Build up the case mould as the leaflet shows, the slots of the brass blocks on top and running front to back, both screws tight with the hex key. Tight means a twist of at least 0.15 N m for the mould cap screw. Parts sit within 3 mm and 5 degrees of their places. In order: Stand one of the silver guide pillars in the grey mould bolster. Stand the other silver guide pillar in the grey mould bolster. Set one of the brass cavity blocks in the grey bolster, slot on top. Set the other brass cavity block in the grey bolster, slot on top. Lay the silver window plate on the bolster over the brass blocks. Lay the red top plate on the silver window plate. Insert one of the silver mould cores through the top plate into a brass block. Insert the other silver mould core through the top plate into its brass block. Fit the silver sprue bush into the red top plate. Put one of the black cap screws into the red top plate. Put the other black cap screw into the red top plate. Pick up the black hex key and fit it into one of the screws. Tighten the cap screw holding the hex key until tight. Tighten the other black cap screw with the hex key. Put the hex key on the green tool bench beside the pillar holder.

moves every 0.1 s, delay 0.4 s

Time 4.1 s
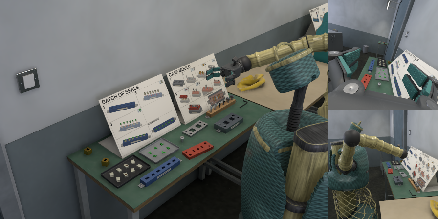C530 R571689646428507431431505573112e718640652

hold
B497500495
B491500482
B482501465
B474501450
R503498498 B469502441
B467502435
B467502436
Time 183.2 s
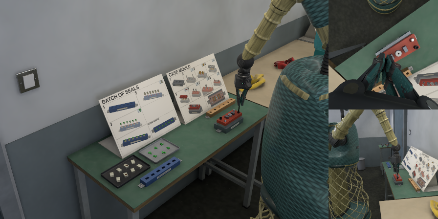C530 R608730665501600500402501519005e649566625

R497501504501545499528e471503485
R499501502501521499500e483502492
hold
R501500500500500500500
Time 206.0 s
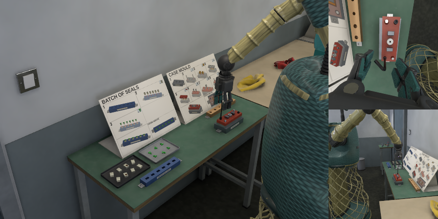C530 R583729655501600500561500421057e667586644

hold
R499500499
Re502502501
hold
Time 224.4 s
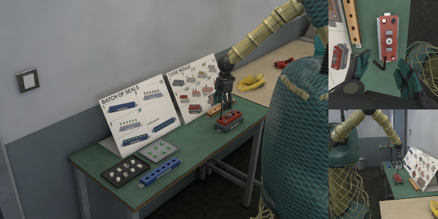C530 R583729655501600500555500416065e669588646

R500500499500491500500
hold
hold
hold
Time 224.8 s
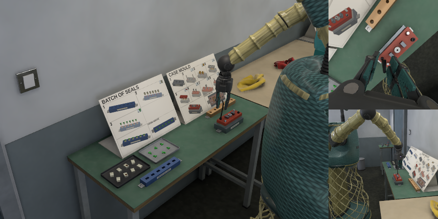C530 R583730655501600500597499474030e676597651

hold
R500500500500500500470
hold
hold
hold
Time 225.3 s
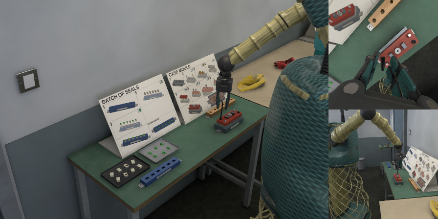C530 R583730655501600500597499477030e677597651

R500500500500501500500
R502500499500517500500e498495497
R504499497500538500500
R505499496500549500500e489481490
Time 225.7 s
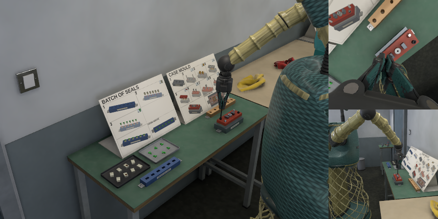C530 R583730655501600500597499477005e677597651

R504499495500552499500e485480489
R503499494500554499500e481479487
R502500493500554499500e478477484
R501500493500554500500e476477482
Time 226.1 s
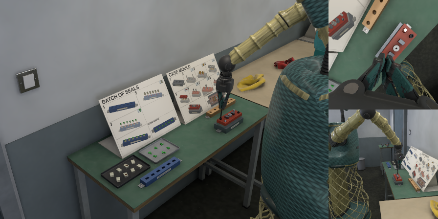C530 R584730655500600500587500451005e676595650

R500499492500555500500e472477480
R499499492499556500500
R497499493499557499500
R495499493499558499500
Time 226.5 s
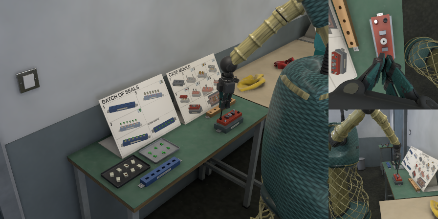C530 R586730652500600501525500403005e668585644

R494500494500559499500e462483473
R493500495500559500500e464487474
R493500497499559500500
R493500499499555500528
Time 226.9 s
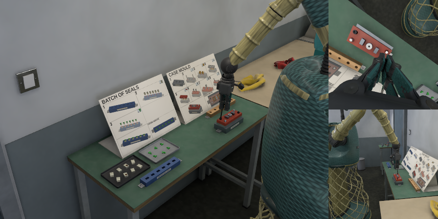C530 R585730649500600500444500417005e654575634

R495500499500534500500
hold
hold
R501499501500496500538
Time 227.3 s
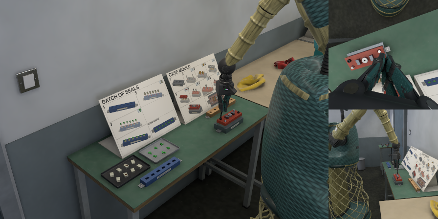C530 R583730648501600500400501492005e637569622

R500500500500475500500
R499500499500452500500e528509523
R501500500500443500500
R501500501500441500500
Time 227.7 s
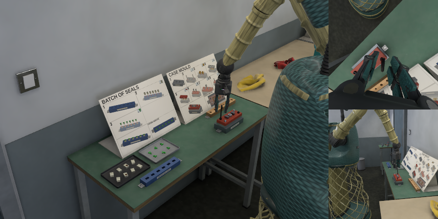C530 R581730648501600500403501522034e632567618

R500500500500441500500e535517529
R499500499500441500500
R500500500500441500500
R500500500500442500500e531523524
